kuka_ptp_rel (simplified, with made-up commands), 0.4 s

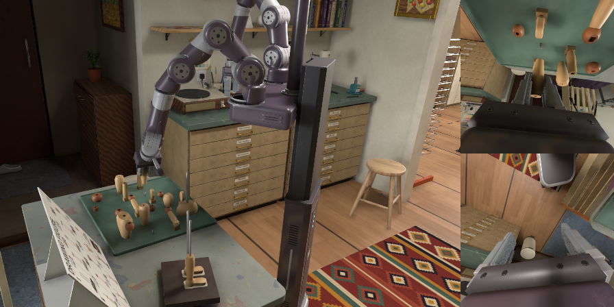R joints 20 11 21 130 0 17 -20, 307 -277 358, 0 0 -100, 0 100 0, 94. L joints 28 43 79 43 91 32 -154, 452 264 126, 45 -36 -81, 63 78 0, 25. Torso joints 973. Base. Camera -376 1427 799, 34 -86 -39, -92 -38 4

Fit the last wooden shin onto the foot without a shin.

R: PTP_REL {A1 -0.10, A2 -0.56, A3 2.39, A4 -1.52, A5 -0.03, A6 -0.28, A7 0.13}
L: PTP_REL {A1 12.49, A2 -16.55, A3 8.65, A4 12.44, A5 7.61, A6 -0.14, A7 -8.21}
L: GRIP(20.5)
SET_torso({t1 3.9})
